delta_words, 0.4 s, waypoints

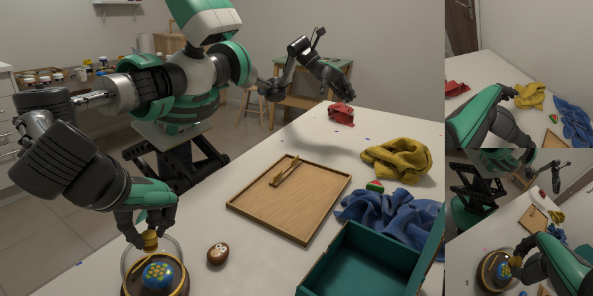R -122 333 331, 0 100 -1, 54 1 84, 19, tips 15 30 124, 24 64 125, 6 65 125, -11 43 56, -22 42 51. L 384 262 891, 5 64 -77, -96 -18 -21, 96, tips 15 12 123, 21 -106 124, 4 -106 125, -13 -107 122, -28 -104 102. Base. Camera 469, 0 46 89, 100 0 0

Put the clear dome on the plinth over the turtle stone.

R down 1 tipaway 0 close 1t500499500i500501500m500501500r501499500l500500500 L right 0 B501500500
